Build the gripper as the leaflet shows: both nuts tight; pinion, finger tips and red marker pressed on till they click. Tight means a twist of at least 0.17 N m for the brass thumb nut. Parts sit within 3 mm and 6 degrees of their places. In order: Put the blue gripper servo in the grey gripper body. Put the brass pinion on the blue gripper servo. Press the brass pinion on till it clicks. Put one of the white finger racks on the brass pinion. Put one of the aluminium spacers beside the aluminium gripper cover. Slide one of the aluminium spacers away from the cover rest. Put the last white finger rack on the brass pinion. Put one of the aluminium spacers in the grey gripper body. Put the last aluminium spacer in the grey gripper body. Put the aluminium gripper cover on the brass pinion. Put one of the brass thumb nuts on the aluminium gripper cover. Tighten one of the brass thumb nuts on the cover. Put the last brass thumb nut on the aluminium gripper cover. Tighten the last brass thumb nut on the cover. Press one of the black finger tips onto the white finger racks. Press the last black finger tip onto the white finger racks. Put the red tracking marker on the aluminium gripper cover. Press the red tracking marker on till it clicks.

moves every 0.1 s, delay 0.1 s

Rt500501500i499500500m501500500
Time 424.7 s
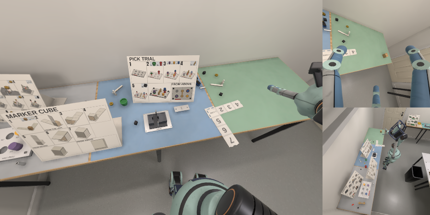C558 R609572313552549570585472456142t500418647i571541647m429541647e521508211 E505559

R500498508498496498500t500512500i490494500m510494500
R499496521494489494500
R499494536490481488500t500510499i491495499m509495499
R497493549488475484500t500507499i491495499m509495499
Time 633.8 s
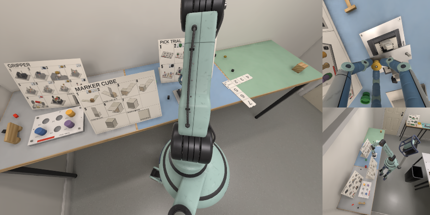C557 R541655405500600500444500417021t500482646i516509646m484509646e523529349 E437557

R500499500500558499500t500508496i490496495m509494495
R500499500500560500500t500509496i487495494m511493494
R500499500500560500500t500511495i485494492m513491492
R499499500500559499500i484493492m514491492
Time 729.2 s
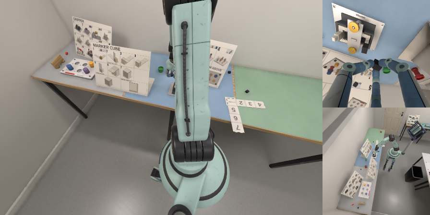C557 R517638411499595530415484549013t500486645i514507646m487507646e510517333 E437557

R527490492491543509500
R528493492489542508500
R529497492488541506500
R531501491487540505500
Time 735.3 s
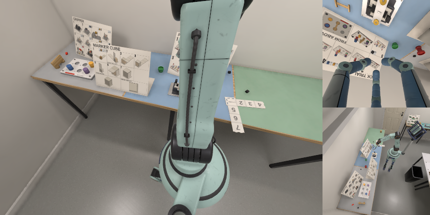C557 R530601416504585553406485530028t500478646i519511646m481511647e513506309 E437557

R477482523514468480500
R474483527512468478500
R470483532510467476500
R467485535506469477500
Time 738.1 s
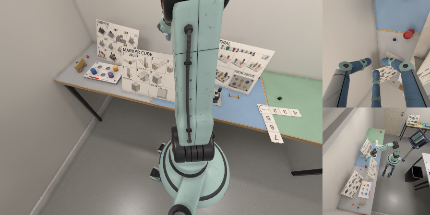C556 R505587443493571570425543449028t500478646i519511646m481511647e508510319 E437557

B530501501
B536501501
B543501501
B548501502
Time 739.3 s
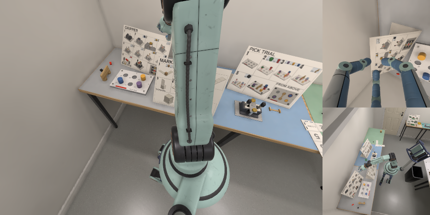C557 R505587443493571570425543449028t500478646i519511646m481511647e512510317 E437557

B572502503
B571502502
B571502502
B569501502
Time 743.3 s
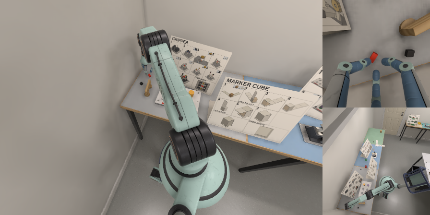C557 R471662444501600499406500466028t500478646i519511646m481511647e491566367 E437557

hold
R500500500
R500500500500501500500
hold
hold
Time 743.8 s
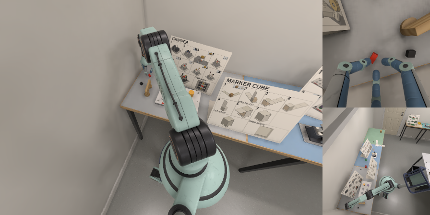C557 R471663444500600500406500466028t500478646i519511646m481511647e491566367 E437557

Rt500497499i498499500m502499500
hold
Rt500496500
Rt500495501i498499500m502499500
Rt500495501i498499500m502499500
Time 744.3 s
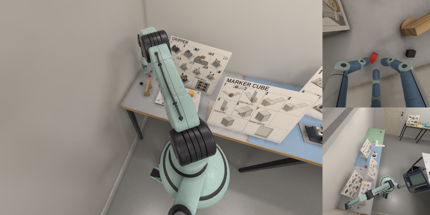C557 R471663444500600500406500466028t500474646i518510646m483510647e491566367 E437557

Ri498499500m502499500
Ri498499500m502499500
Ri498499500m502499500
Ri498499500m502499500
Ri498499500
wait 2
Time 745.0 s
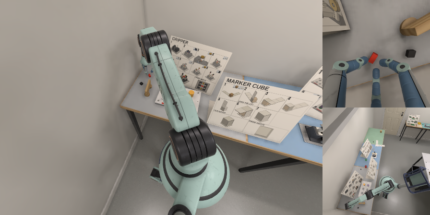C557 R471663444500600500406500466025t500470647i514508646m486508647e491566367 E437557

R499507501
R499514502
R499514501
R499511501
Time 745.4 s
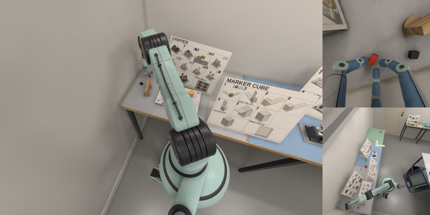C557 R471666445500600500406500466025t500470647i513508646m486508647e491569368 E437557

R500512500
R500512500
R500507500
hold
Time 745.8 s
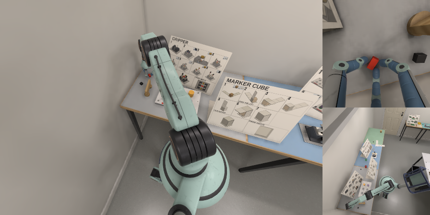C557 R471671445500600500406500466025t500470647i513508646m487508646e491572369 E437557

hold
R500501500
R500500500m500500501
hold
Rm500501501
R500500500
hold
Rt500508500i497498500
Rm505497499
Rt500508500m504497500
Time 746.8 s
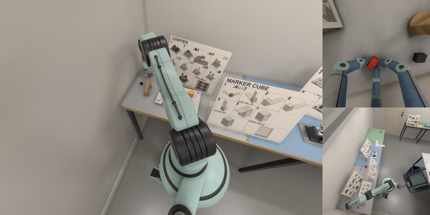C557 R471671445500600500406500466021t500474647i512507646m487508647e491572369 E437557

Rm504497500
Rt500505499i498499500m504497499
Rt500506498i497498500m504497498
Rt500508498i496497500
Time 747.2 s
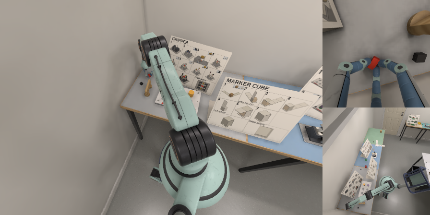C557 R471670445500600500406500466015t500478647i511507647m490506648e491572369 E437557

Rt500508497i496495499m503497497
Rt500509496m501497498
Ri497494497m500496498
hold
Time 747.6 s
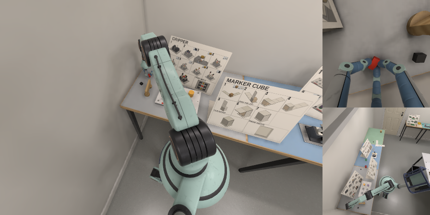C557 R471670445500600500406500466014t500479647i510507648m490507647e491572369 E437557

hold
hold
R500487500501502501500
R501473499503506502500
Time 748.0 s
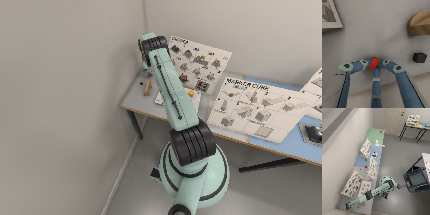C557 R471670445500600500406500467014t500479647i509507647m489507647e491572369 E437557

R503460499509512504500
R505454498515517506500
R508454497518518508500
R509459497519518510500
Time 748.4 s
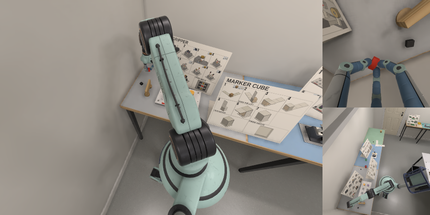C557 R472653445494598517401497485014t500479647i509507647m489507647e493553362 E437557

R511463497520519512500
R513463497519520513500
R520459497516524515500
R526455496512527517500
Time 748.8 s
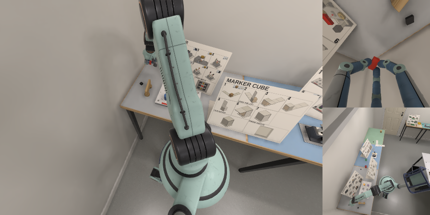C557 R477636444486587547403479511014t500479647i509507647m489507647e497532348 E437557

R533454496508530519500
R539456496503532520500
R544460496501534521500
R547464496501534521500
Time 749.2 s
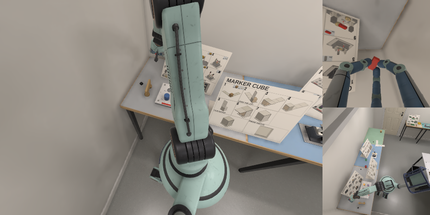C557 R493616443488578562428450548014t500479647i509507647m489507647e504519334 E437557

R551467496502534521500
R554472495502533521500
R556476495502533521500
R557479495502532520500
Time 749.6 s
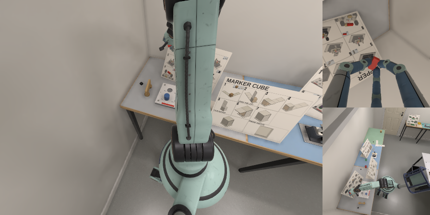C557 R515602441496573568479433571014t500479647i509507647m489507647e510512325 E437557

R557481495503530518500
R558483495503530517500
R559485495503528515500
R559486495502526513500
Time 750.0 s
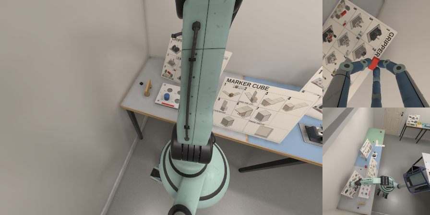C557 R540594439507571570530431566014t500479647i509507647m489507647e515510320 E437557

R556488495502522511500
R552490495502519508500
R541492496501514505500
R528494497500509503500
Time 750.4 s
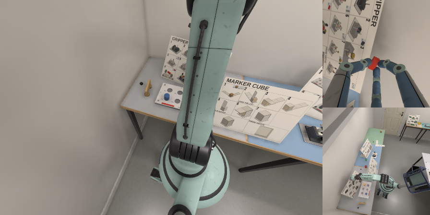C557 R564588436518571568559436550014t500479647i509507647m489507647e521510320 E437557

R514497499
R505500500
R501500500501501499500
hold
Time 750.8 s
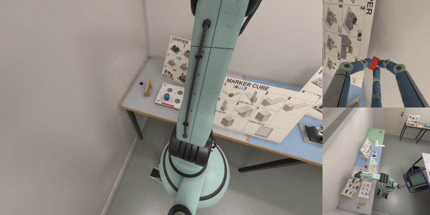C557 R570587436520571567562438547014t500479647i509507647m489507647e523510321 E437557

R499500500500500500500
hold
hold
B499500500
B494499499
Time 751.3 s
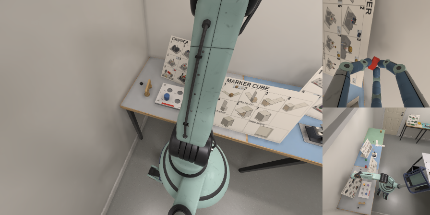C557 R569587436521571568562437546014t500479647i509507647m489507647e523510321 E437557

B485497496
B474494493
B463492491
B454490489
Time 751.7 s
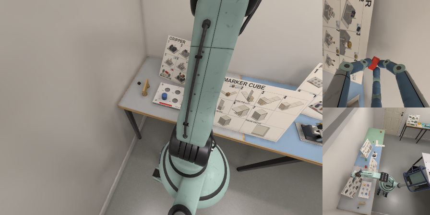C557 R570587436521571568562437546014t500479647i509507647m489507647e524510321 E437557

B447488487
B442487485
B437487484
B435486484
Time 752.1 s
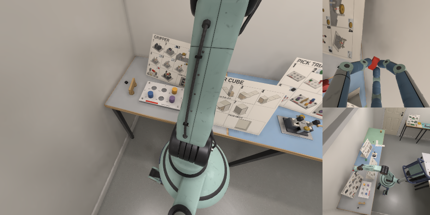C557 R569587436521571568562437546014t500479647i509507647m489507647e523510321 E437557

B435486484
B437486484
B440487485
B445488486
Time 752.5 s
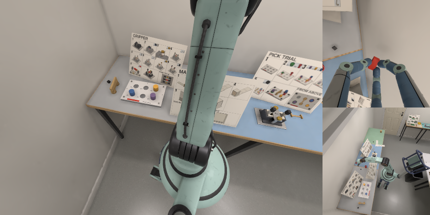C557 R569587436521571568562437546014t500479647i509507647m489507647e523510321 E437557

B451490488
B459491490
B469493492
B479495495
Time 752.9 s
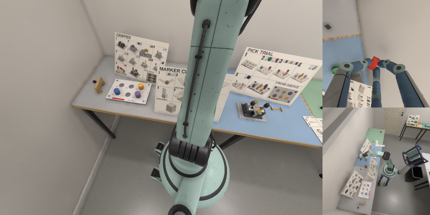C557 R569587436521571568563437546014t500479647i509507647m489507647e522510321 E437557

B490498498
hold
hold
hold
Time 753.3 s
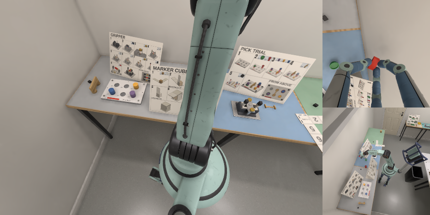C557 R569587436521571568563437546014t500479647i509507647m489507647e522510321 E437557

hold
hold
hold
hold
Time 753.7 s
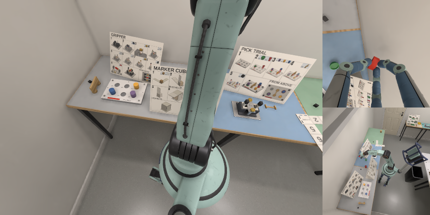C557 R569587436521571568562437546014t500479647i509507647m489507647e523510321 E437557

R509502491499500498500
R519504481498500496500
R529506471498499493500
R537507464496499491500
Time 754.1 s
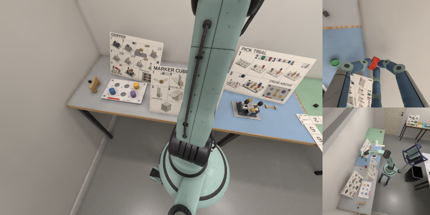C557 R573588432523571567561436547014t500479647i509507647m489507647e523509319 E437557

R541508460490498492500
R542510459484497494500
R544511458483497494500
R544512457484496493500
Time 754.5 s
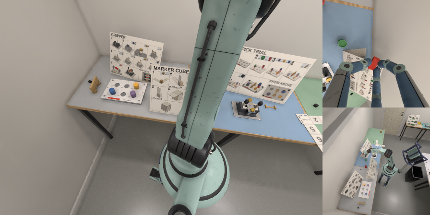C557 R590592415529576558551437558014t500479647i509507647m489507647e526508315 E437557

R543514457487495492500
R543516458489495491500
R542518459492494490500
R541521459493494488500
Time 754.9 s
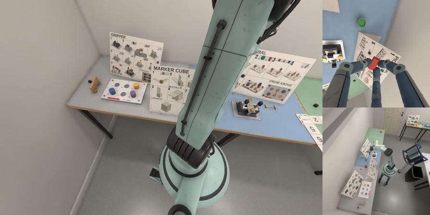C557 R609598397534583545540444573014t500479647i509507647m489507647e532508314 E437557

R540525460494495488500
R538528461493495489500
R536532464488494496500
R533535469483494504500
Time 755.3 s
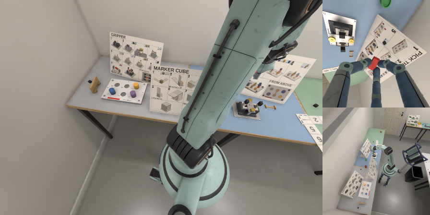C557 R626608379543580541524446581014t500479647i509507647m489507647e540509313 E437557

R528535476481495511500
R522534482481496515500
R517534486482496518500
R515538488483495519500
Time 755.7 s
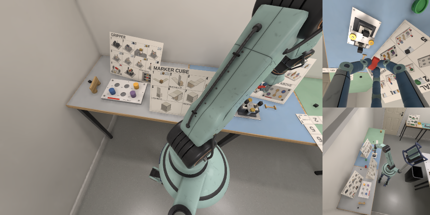C557 R638623368528593522522472593014t500479647i509507647m489507647e557517319 E437557

R512544491486495517500
R508547494490496513500
R504540497494497507500
R501529499
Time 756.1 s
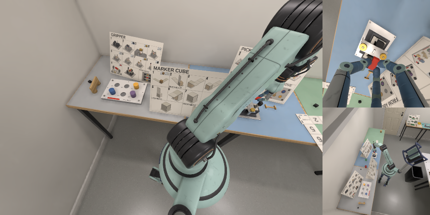C557 R642642363503600502519498598014t500479647i509507647m489507647e575533327 E437557

R499515500500500500500
hold
hold
hold
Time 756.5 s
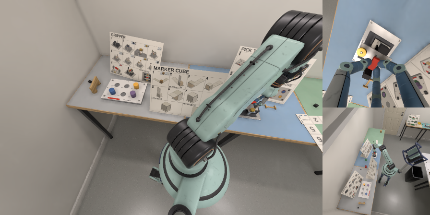C557 R642649363500600500518500598014t500479647i509507647m489507647e579538329 E437557

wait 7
R498502501500500501500
R497503501
R498503501
R499503500
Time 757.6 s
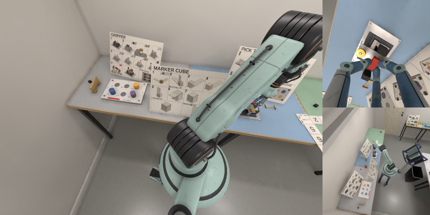C557 R642650363500600500518500598014t500479647i509507647m489507647e579538329 E437557

R500508500
R500512500
R500511500
R500507500
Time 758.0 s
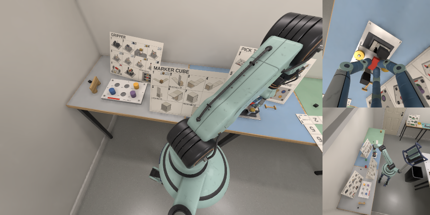C557 R641653363500600500518500598014t500479647i509507647m489507647e580540330 E437557

R500504500
R500503500
hold
hold
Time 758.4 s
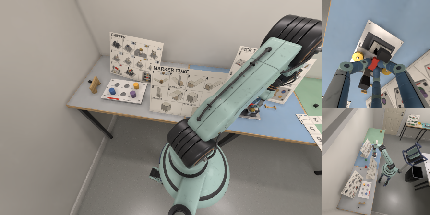C557 R642656363500600500518500598014t500479647i509507647m489507647e581541331 E437557

hold
Rt500499500i501500500m500499500
Rt500499500i500499500m501500500
Rt500498500i502501500m498501500
Rt500497500i504502500m496502500
Rt500495500i511506500m491505500
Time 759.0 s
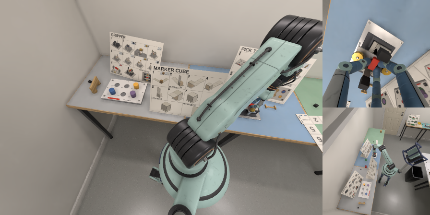C557 R641656363500600500518500598017t500477647i510507647m489508647e581541331 E437557

Ri511505500m492504500
Ri507503500
hold
R500496499t500497500m499500500
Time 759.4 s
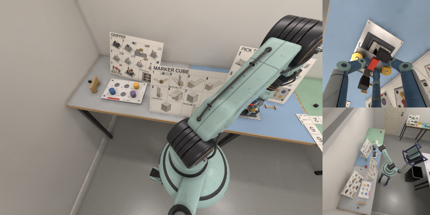C557 R641656363500600500518500598031t500475646i520512647m481512647e580541331 E437557

R500489499500501500500t500496501
R500488500i500499500
R500493500t500501500
Rt500505500
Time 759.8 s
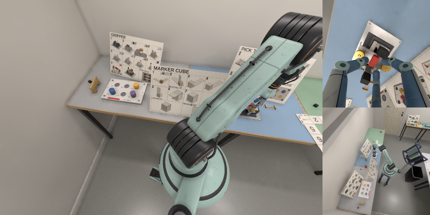C557 R642652363500600500519500598034t500471647i520512647m480512647e580539330 E437557

hold
Rt500504500
Rt500506500i495497500m504497500
Rt500506500
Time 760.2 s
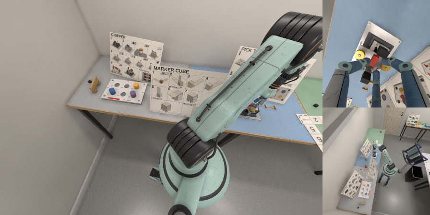C557 R641652363500600500519500598030t500477647i520511647m480512647e579539330 E437557

Rt500506500i495497500m504497500
Rt500506500i495497500m505497500
Rt500506500i495497500m505498500
Rt500506500i495497500m505498500
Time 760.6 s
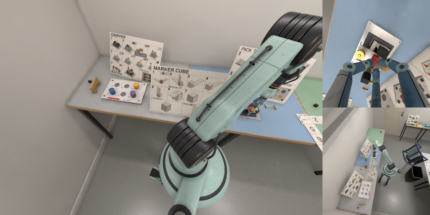C557 R641652363500600500519500598016t500485647i514508647m485508647e579539330 E437557

Rt500506500i495497500m505497500
Rt500506500i495497500m505497500
Rt500506500i494497500m505497500
Rt500505499i495497499m505497499
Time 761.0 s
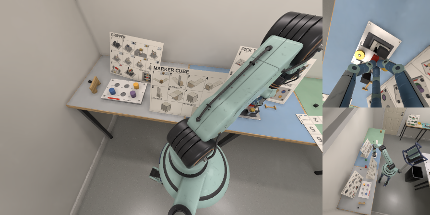C557 R641652363500600500519500598002t500492647i508505647m491505647e579539330 E437557

R500501499t500503499i496498498m503498499
R500501497t500506497i493496496m506496497
R500503496
R500505497
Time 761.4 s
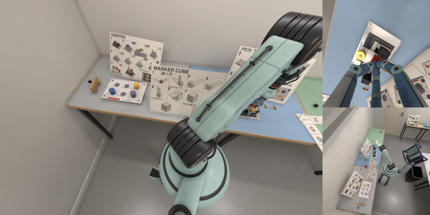C557 R641652362500600500519500598000t500494647i506504648m493504647e579539330 E437557

R500507499
R500509500t500507496i491494495m508495495
R500511499499499500500t500513493i484490490m515491490
Rt500517490i479487485m520488485
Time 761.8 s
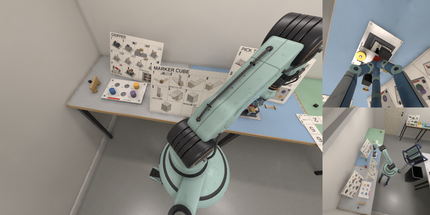C557 R642653362500600500519500598000t500494647i506504647m493504647e580539330 E437557

hold
hold
R501498499t500515491i481488486m518489487
R501485499t500506495i490493492m510494492
R500469500501500498500t500488499i507503498m493504498
